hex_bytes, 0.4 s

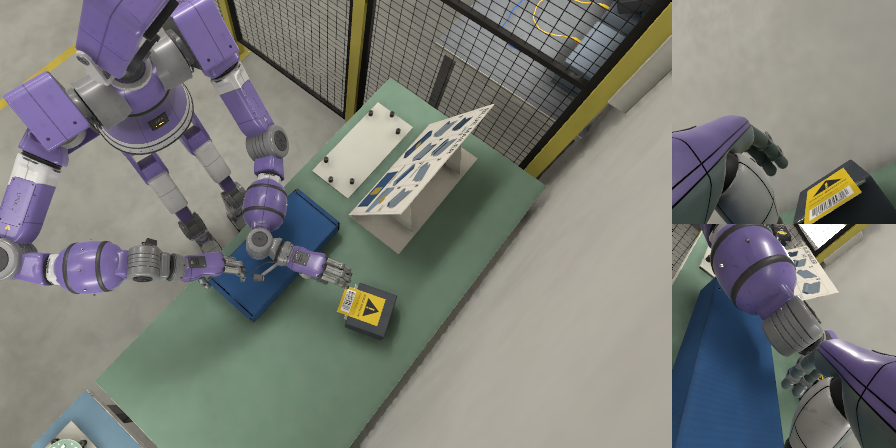R -265 1196 287, 26 94 -21, 91 -17 37, 78, tips 14 0 125, 21 94 126, 4 93 126, -12 94 122. L 21 1227 283, 68 70 -24, -65 72 23, 68, tips 15 -6 124, 21 -88 126, 4 -88 125, -13 -89 122. Base. Camera 1349, 2 94 34, 100 -2 0

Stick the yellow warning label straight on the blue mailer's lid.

8008008008008008002FE8008008008008008008008008008008008008E890688E80080080090C8027988017FF87280080185B801800876800800800800
